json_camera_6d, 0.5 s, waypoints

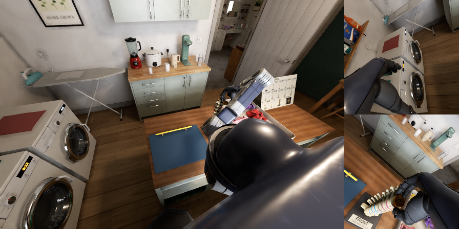R 343 -81 727, 1 71 70, -38 -65 66, 30, tips 15 25 124, 24 70 125, 6 69 125, -9 40 66, -22 39 59. L -564 153 219, 0 71 70, 64 54 -55, 96, tips 15 12 123, 21 -106 124, 4 -106 125, -13 -107 122, -28 -104 102. Base. Head -40 45. Camera 1626, 0 -71 -70
{"right": {"position": [0.343, -0.081, 0.727], "rotation": [-0.925, 0.270, -0.267, -0.380, -0.647, 0.661], "gripper": 0.030, "thumb": [0.015, 0.025, 0.124], "index": [0.024, 0.070, 0.125], "middle": [0.006, 0.069, 0.125], "ring": [-0.009, 0.040, 0.066], "little": [-0.022, 0.039, 0.059]}, "left": {"position": [-0.564, 0.153, 0.219], "rotation": [0.765, -0.454, 0.457, 0.644, 0.536, -0.545], "gripper": 0.096, "thumb": [0.015, 0.012, 0.123], "index": [0.021, -0.106, 0.124], "middle": [0.004, -0.106, 0.125], "ring": [-0.013, -0.107, 0.122], "little": [-0.028, -0.104, 0.102]}, "base": [0.000, 0.000, 0.000], "head": [-0.700, 0.779]}

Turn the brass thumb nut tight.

{"right": {"position": [0.342, -0.082, 0.729], "rotation": [-0.409, 0.636, -0.654, -0.912, -0.289, 0.290], "gripper": 0.030, "thumb": [0.015, 0.024, 0.124], "index": [0.024, 0.070, 0.125], "middle": [0.006, 0.069, 0.125], "ring": [-0.009, 0.040, 0.067], "little": [-0.021, 0.039, 0.058]}, "left": {"position": [-0.564, 0.153, 0.219], "rotation": [0.765, -0.454, 0.457, 0.644, 0.537, -0.544], "gripper": 0.096, "thumb": [0.015, 0.012, 0.123], "index": [0.021, -0.106, 0.124], "middle": [0.004, -0.106, 0.125], "ring": [-0.013, -0.107, 0.122], "little": [-0.028, -0.104, 0.102]}, "base": [0.000, 0.000, 0.000], "head": [-0.699, 0.779]}
